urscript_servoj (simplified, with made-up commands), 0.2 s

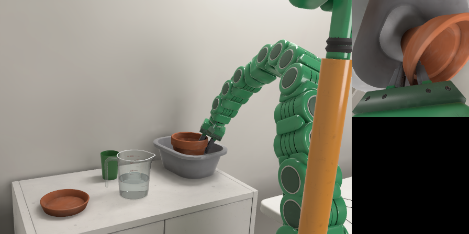R joints 7 9 12 24 -7 12 21, 714 -130 97, 41 16 -90, 54 75 38, 29. Camera -425 695 529, 84 -50 -21, -51 -86 5
servoj([0.1249, 0.1509, 0.2154, 0.4143, -0.1301, 0.2175, 0.3689])
rq_move(175)

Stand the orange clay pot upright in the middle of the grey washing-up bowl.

servoj([0.1101, 0.1510, 0.2336, 0.4117, -0.1614, 0.2215, 0.3824])
rq_move(134)
